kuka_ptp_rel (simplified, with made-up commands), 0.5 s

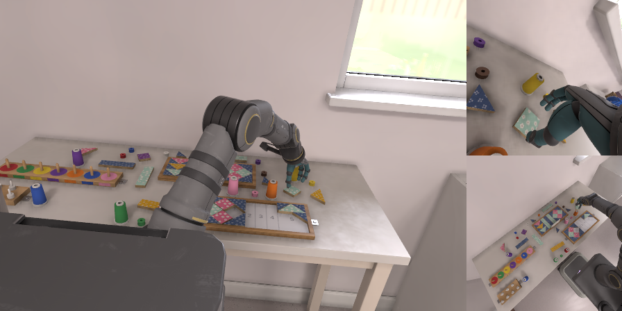R joints 27 39 -1 80 -21 26 33, 567 -289 43, 0 0 -100, 71 -70 0, 50, tips 12 8 104, 20 70 106, 5 70 105. Torso joints 452. Base. Camera -311 -109 567, 89 2 -46, 6 -100 7

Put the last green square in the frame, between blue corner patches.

PTP_REL {A1 0.37, A2 1.29, A3 0.43, A4 1.49, A5 -0.24, A6 -3.15, A7 -1.15}
GRIP(49.9)
